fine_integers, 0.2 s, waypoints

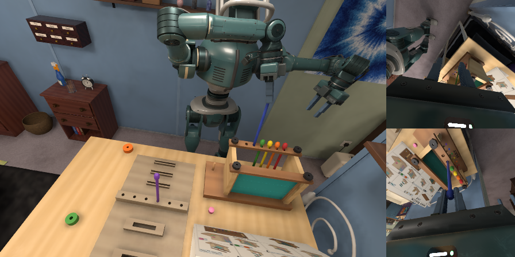R 391 52 394, 38 18 -91, -79 58 -22, 17. L 334 324 294, 2 -20 -98, 99 11 -1, 39. Base. Camera 869 -304 719, -71 15 -69, 12 99 9
39063,5181,39415,-12771,23884,-315,1660,33399,32401,29427,19925,22231,-2129,3911,0,0,0

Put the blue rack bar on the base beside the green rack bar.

39269,5132,38566,-12770,23884,-318,0,33399,32393,29428,19927,22231,-2130,3911,-1,0,3
